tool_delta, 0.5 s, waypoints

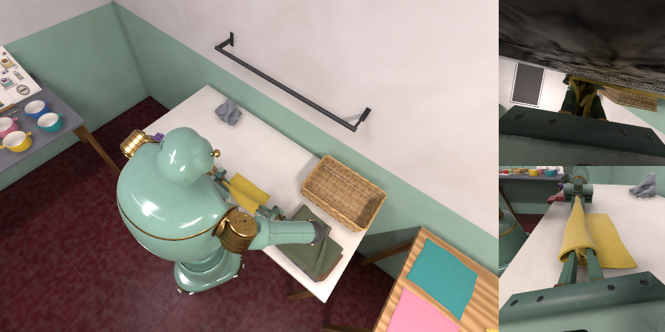R 129 1253 479, -71 37 60, 55 -24 80, 19. L -43 1262 601, 72 35 -60, 64 0 77, 19. Base. Camera 1288, 5 86 51, 100 -6 0

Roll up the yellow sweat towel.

R500500500500500500498 L508502478500500500496
